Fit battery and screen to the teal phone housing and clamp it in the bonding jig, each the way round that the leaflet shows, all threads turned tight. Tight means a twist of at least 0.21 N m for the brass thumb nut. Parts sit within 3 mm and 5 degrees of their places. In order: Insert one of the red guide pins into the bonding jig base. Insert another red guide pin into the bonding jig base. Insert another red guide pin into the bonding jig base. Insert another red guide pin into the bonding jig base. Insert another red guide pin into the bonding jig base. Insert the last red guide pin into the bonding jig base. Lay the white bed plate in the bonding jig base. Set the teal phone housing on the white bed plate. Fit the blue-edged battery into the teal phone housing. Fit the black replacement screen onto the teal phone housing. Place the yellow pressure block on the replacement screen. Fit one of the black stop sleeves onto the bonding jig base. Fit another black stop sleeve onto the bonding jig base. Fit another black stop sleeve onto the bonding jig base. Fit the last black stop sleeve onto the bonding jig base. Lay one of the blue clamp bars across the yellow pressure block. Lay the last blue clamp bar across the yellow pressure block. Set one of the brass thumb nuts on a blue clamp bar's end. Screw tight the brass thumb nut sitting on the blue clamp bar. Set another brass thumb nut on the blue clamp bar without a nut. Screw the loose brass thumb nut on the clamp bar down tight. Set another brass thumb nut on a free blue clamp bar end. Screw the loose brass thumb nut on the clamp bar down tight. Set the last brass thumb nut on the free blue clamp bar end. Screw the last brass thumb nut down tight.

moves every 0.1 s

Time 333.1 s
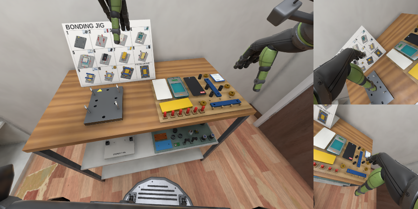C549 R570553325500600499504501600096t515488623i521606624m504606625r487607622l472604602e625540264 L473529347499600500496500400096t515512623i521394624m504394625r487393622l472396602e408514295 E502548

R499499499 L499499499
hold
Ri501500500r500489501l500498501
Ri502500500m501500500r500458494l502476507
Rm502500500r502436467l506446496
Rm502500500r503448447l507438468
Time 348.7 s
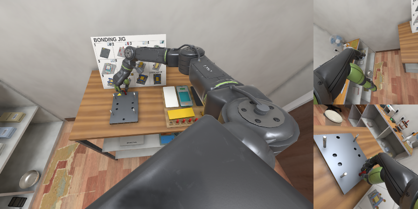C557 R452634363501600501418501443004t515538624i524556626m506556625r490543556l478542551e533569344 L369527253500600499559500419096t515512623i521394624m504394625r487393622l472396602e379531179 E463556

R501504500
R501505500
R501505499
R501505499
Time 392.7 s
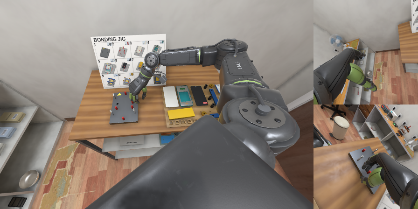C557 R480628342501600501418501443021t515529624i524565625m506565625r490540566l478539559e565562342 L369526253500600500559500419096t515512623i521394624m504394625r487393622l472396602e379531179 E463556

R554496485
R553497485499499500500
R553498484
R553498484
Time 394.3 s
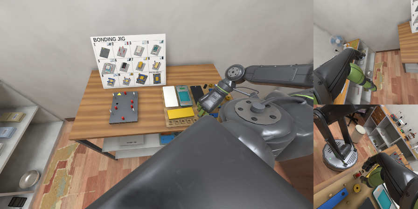C556 R561628318501600501420501440021t515529624i524565625m506565625r490540566l479539559e617540287 L369526253499600500559500419096t515512623i521394624m504394625r487393622l472396602e379531180 E463556

R503509500
hold
R500500500500499500500
hold
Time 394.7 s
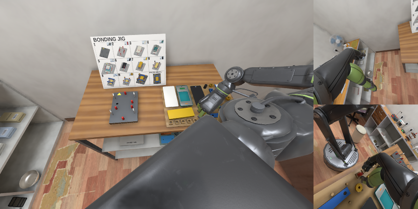C556 R562630317501600500420501440021t515529624i524565625m506565625r490540566l479539559e616541288 L369526253499600500559500419096t515512623i521394624m504394625r487393622l472396602e379531180 E463556

R500499500500500500500
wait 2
R499500500
R498500500
hold
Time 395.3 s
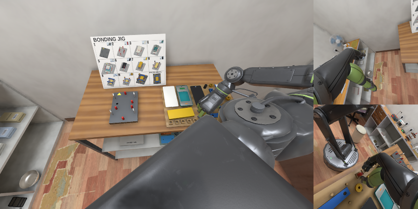C556 R562630318501600500420501440021t515529624i524565625m506565625r490540566l479539559e616541288 L369526253499600500559500419096t515512623i521394624m504394625r487393622l472396602e379531180 E463556

hold
R500506500
R499512500
R499513500
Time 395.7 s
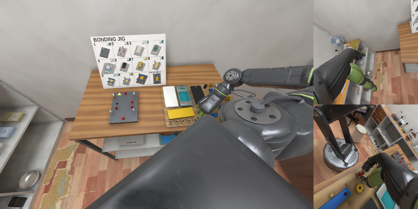C556 R561633318501600500420501440021t515529624i524565625m506565625r490540566l479539559e616541290 L369526253499600500559500419096t515512623i521394624m504394625r487393622l472396602e379531180 E463556

R500510500
R500505500
R500501500
hold
hold
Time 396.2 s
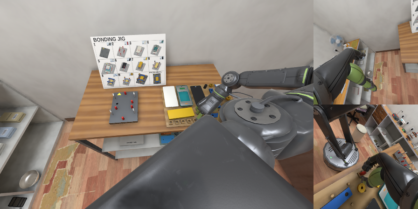C556 R561636318501600500420501440021t515529624i524565625m506565625r490540566l479539559e616542292 L369526253499600500559500419096t515512623i521394624m504394625r487393622l472396602e379531180 E463556

Rt500504500i500495500m500495500
hold
Ri500495500m500495500
Rt500503500i500495500m500495500
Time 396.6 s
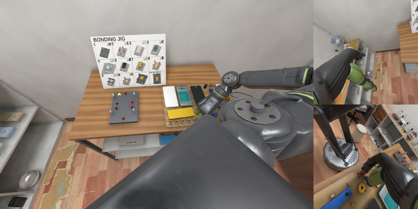C556 R561636318501600500420501440013t515532624i524560625m506560625r490540566l479539559e616542291 L369526253499600500559500419096t515512623i521394624m504394625r487393622l472396602e379531180 E463556

Rt500503500i500495500m500495500
Rt500503500i500495500m500495500
Rt500504500i500495500m500494500
Rt500499500i500494500m500494500
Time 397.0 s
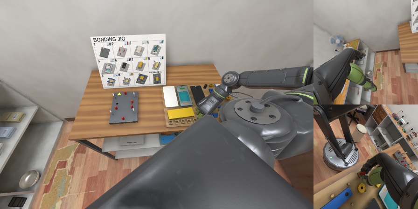C556 R561636318501600500420501440006t515534624i524555626m506555626r490540566l479539559e616542292 L369526253499600500559500419096t515512623i521394624m504394625r487393622l472396602e379531180 E463556

Rt500503499i499498499m500498499
Rt501508497i499498498m499498497r500500498l500500498
R500495500t501511497r500500497l501500497
R500485500t501511497i499497499m500497498
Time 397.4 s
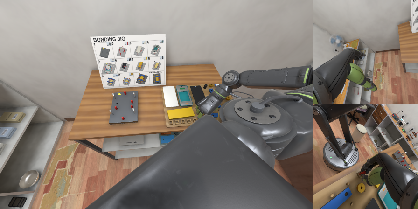C556 R561634318501600501420501440004t516536624i524555625m506554625r490540564l479539557e616542291 L369526253499600499559500419096t515512623i521394624m504394625r487393622l472396602e379531180 E463556

R493479506t500508498i499495499m500496499r500500497l501501497
R482480516t500505499r500500497
R470485523l500500498
R460490524500501500500t500506498r499500497l500500498
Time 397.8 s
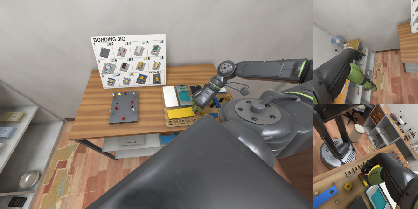C556 R552627325501600500420501440004t515535624i524554626m506554625r491540561l479540555e614543295 L369526253499600500559500419096t515512623i521394624m504394625r487393622l472396602e379531180 E463556

R453494521t500507498i499496498l500500498
R451497517
R450498514r500501498l500501499
R450498512
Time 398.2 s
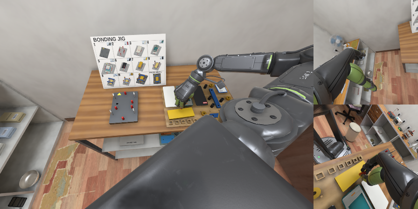C556 R531626332501600500420501440004t515535624i524554625m506554625r490541558l479540553e607549311 L369526253499600499559500419096t515512623i521394624m504394625r487393622l472396602e379531179 E463556

R450498511500501501500
R450498509
R449498508r500502499e467510534
R449498508501501500500
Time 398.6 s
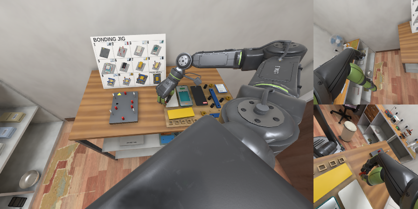C556 R509626337501600500419500441004t515535624i524554625m506554625r490542557l479541552e594555326 L369526253499600499559500419096t515512623i521394624m504394625r487393622l472396602e379531179 E463556

R450498508
R450498507t500509497l500501499
R450497506
R450498505r500500499
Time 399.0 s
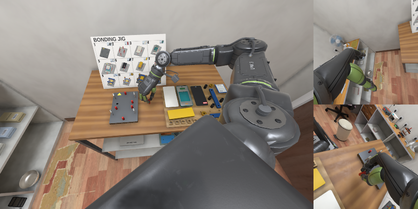C556 R490626340501600500419501441003t515536624i524554625m506554626r490543557l478542552e576559338 L369526253499600499559500419096t515512623i521394624m504394625r487393622l472396602e379531179 E463556

R450498505500501501500t500508498m500496498l500500499
R450498505
R450498505501501500500e452503512
R450499505e451501509
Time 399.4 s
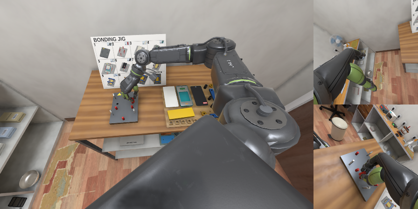C557 R468625343501600500418501442004t515536624i524554625m506554626r490543556l478542551e556562345 L369526253499600499559500419096t515512623i521394624m504394625r487393622l472396602e379531179 E463556

R451500504e452503505
R454502503e453504502
R461504503500501501500
R469506502
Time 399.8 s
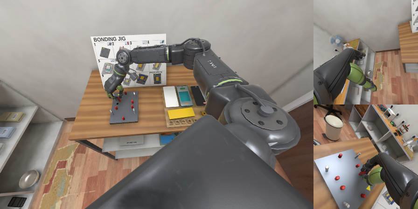C557 R448627345501600500418501443004t515536624i524554625m506554626r490543556l478542551e536563346 L369526253500600499559500419096t515512623i521394624m504394625r487393622l472396602e380531179 E463556

R480509501
R492511501
R499509501
R501504500
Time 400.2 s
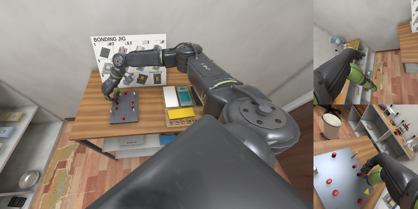C557 R442631345501600500418501443004t515536624i524554625m506554626r490543556l478542551e530566345 L369526253500600500559500419096t515512623i521394624m504394625r487393622l472396602e380531179 E463556

hold
hold
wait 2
R503499500
hold
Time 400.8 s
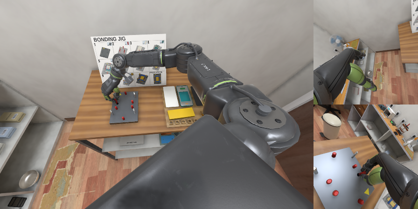C557 R442631345501600501418501443004t515536624i524554625m506554626r490543556l478542551e530566345 L369526253500600500559500419096t515512623i521394624m504394625r487393622l472396602e380531179 E463556

hold
R502498499
hold
hold
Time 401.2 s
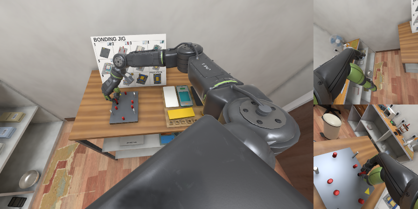C557 R442631345501600501418501443004t515536624i524554625m506554626r490543556l478542551e531566345 L369526253500600500559500419096t515512623i521394624m504394625r487393622l472396602e380531179 E463556

R501501500
R500503500
R500504500
R501504500
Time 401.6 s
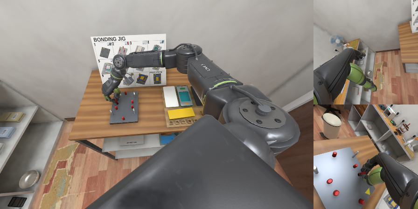C557 R442632345501600501418501443004t515536624i524554625m506554626r490543556l478542551e530567345 L369526253500600500559500419096t515512623i521394624m504394625r487393622l472396602e379531179 E463556

R502504499
R502504499
R501504500
R501505500
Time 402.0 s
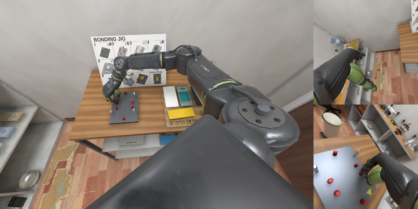C557 R442635345501600501418501443004t515536624i524554625m506554626r490543556l478542551e530568344 L369526253500600500559500419096t515512623i521394624m504394625r487393622l472396602e379531179 E463556

R501505500
R501504500
R501502499
hold
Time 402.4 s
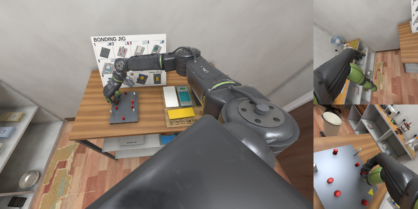C557 R442637345501600501418501443004t515536624i524554625m506554626r490543556l478542551e530570344 L369526253500600500559500419096t515512623i521394624m504394625r487393622l472396602e380531179 E463556

hold
hold
Rt500505499i499497499m500497499
Rt500501500i500499500m500499500
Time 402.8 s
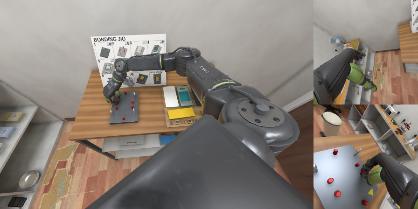C557 R442637345501600501418501443004t515536624i524554625m506554626r490543556l478542551e530570344 L369526253500600500559500419096t515512623i521394624m504394625r487393622l472396602e380531179 E463556

Rt500498500i500502500m500502500
Rt500496500i500504500m500504500
Rt500493499i501511500m500510499r500499501l500499501
Rt500494500i500509500m500510500r500497503
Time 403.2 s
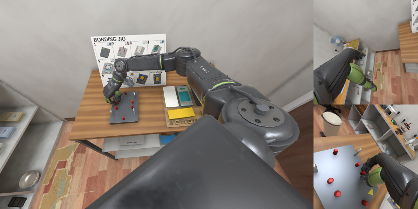C557 R442637345501600501418501443016t515530624i524561626m506561625r490542556l478541551e530570344 L369526253500600500559500419096t515512623i521394624m504394625r487393622l472396602e380531179 E463556

Rt500498500i500505500m500506500r500498506l501498505
Rr500499504l501499504
Rr500500503l501498504
Rr500500502l500500504
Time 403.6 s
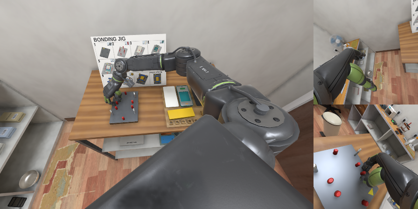C557 R442637345501600501418501443020t515529624i524564625m506564626r490540561l479539556e530570344 L369526253500600500559500419096t515512623i521394624m504394625r487393622l472396602e380531179 E463556

R501496500l500500504
R501488500r500500502
R502481500r500500502
R502476500r500500502e503486503
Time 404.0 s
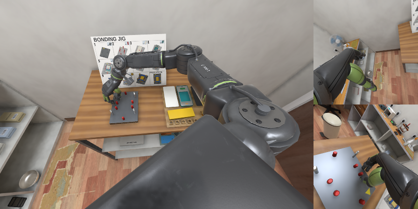C557 R442632345501600501418501443020t515529624i524564625m506564626r490540564l478539559e530568344 L369526253500600500559500419096t515512623i521394624m504394625r487393622l472396602e380531179 E463556

R502475500r500500502e502485503
R501478500e501489502
R501485499e501493501
R501492500
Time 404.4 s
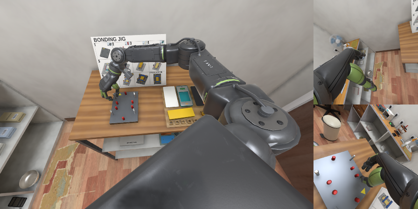C556 R442624345500600501418501443020t515529624i524564625m506564626r490540566l478539560e531563346 L369527253500600500559500419096t515512623i521394624m504394625r487393622l472396602e380531179 E463556

hold
hold
hold
B497500500
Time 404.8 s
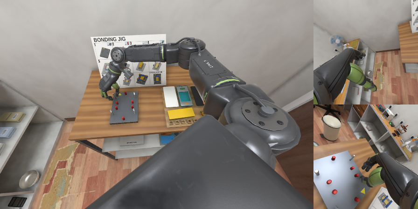C557 R442624345501600501418501443020t515529624i524564625m506564626r490540566l478539560e531562346 L369527253500600499559500419096t515512623i521394624m504394625r487393622l472396602e380531179 E463556

B486498501
R502498498 B471496502
B461495502
B462496502
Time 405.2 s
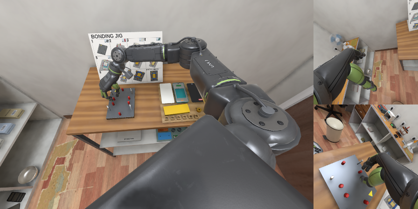C557 R443624344501600500418501443020t515529624i524564625m506564626r490540566l478539560e531562347 L370526252499600500559500419096t515512623i521394624m504394625r487393622l472396602e379531179 E463556

B473497502
hold
hold
hold
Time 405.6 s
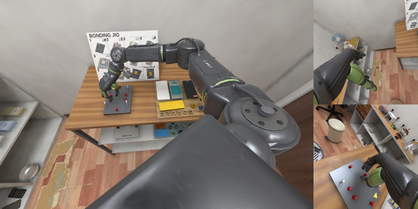C556 R441624346501600501418501443020t515529624i524564625m506564626r490540566l478539560e530563346 L368527254499600499559500419096t515512623i521394624m504394625r487393622l472396602e379531180 E463556

hold
hold
hold
hold
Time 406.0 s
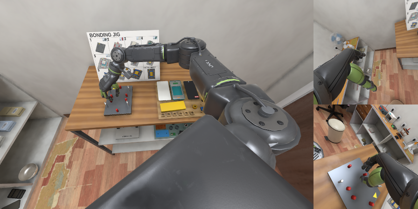C556 R442624345500600501418501443020t515529624i524564625m506564626r490540566l478539560e531562346 L370526253499600500559500419096t515512623i521394624m504394625r487393622l472396602e379531179 E463556

hold
hold
hold
Ri500501500
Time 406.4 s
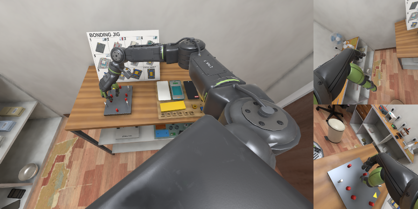C557 R442624345501600500418501443020t515529624i524564625m506564626r490540566l478539560e531562345 L369527253500600499559500419096t515512623i521394624m504394625r487393622l472396602e380531179 E463556

Rt499494502i499508502m499495496
Rt500480503i498523503m499482482
Rt500469501i494530501m499480465
Rt501467498i495531497m499485456
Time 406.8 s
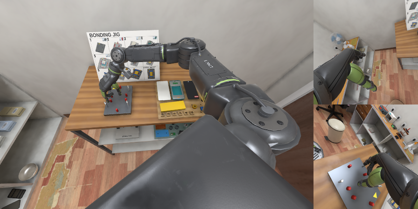C556 R442624345501600501418501443039t515512627i522585629m505548607r490540566l478539560e531562346 L369526253499600500559500419096t515512623i521394624m504394625r487393622l472396602e379531179 E463556

Rt500475496i495521496m500495471
Ri496511496m501500485
Rm501501494
hold
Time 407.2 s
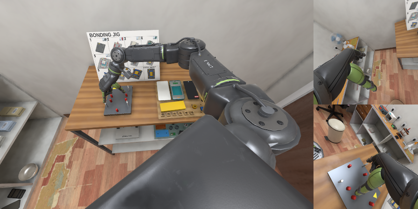C557 R442624345501600501418501443070t515488623i516602625m506543575r490540566l478539560e531562346 L369527253500600499559500419096t515512623i521394624m504394625r487393622l472396602e380531179 E463556

hold
hold
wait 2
R511500504500501500500t500508503i499498501
R522501508500502500500t500519504i499487503m500500498r500500498l501500498
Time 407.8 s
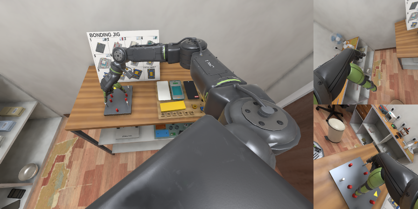C556 R445624346501600501417501444066t515491624i515600626m506544574r490540566l478539560e533562346 L369527253500600500559500419096t515512623i521394624m504394625r487393622l472396602e380531179 E463556

R533502513500505500500t500509502i499496501m500500499r499500500l501500500
R540503515500508501500t500517502i500486502m500500498r500500498l500500498
R544505517500510501500t501524501i501477501m500500497r500500497l500500497e544497498
R546505518500511500500t501529499i502472500l500500497
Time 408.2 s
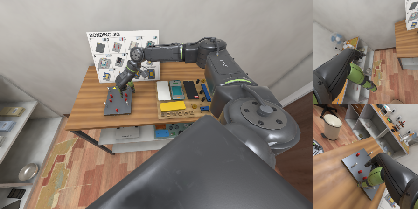C557 R462626353500600501411500455029t515515627i516575629m506544571r490540563l479539557e549562346 L369526253500600500559500419096t515512623i521394624m504394625r487393622l472396602e379531179 E463556

R546504519500511500500t501521498i501481498m500500497r500500497l501501498 L501499499
R547505519499511500500t500486497i499518497m500500504r500500502l500500502
R547505518499511500500t499468498i498531498l500500502
R547504518500511500500e536494488
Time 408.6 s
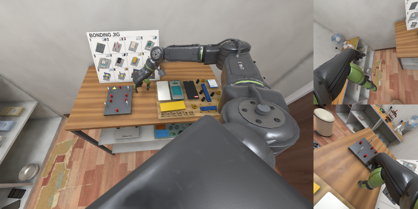C557 R482628361500600500404500470044t515506625i515586627m506544574r490540564l479539558e567562342 L369527253500600500559500419096t515512623i521394624m504394625r487393622l472396602e379531179 E463556

R546505518500511500500i500518498r500500502l500500502
R545505518500511500500r500500502
R543507517500510500500
R540508516500509500500
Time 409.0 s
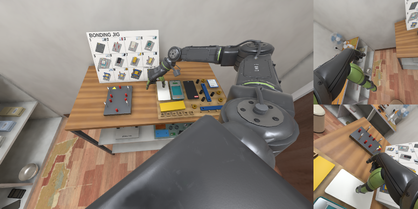C557 R501631368500600500401500486061t515495624i515598626m506544574r490540566l478539559e581560335 L369526253499600499559500419096t515512623i521394624m504394625r487393622l472396602e379531179 E463556

R533510513500507500500
R525511510500505500500
R515511505500503500500
R506511501
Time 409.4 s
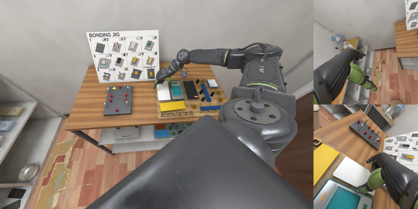C557 R510636372500600500400500493061t515495624i515598626m506544574r490540566l478539559e586560332 L369526253499600499559500419096t515512623i521394624m504394625r487393622l472396602e379531179 E463556

R501506500
R500501499
hold
hold
hold
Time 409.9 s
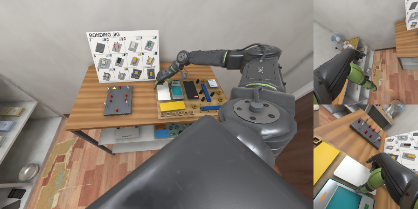C556 R510638372500600500400500492061t515495624i515598626m506544574r490540566l478539559e586561332 L369526253499600499559500419096t515512623i521394624m504394625r487393622l472396602e379531179 E463556

hold
R500499499
R499499499
hold
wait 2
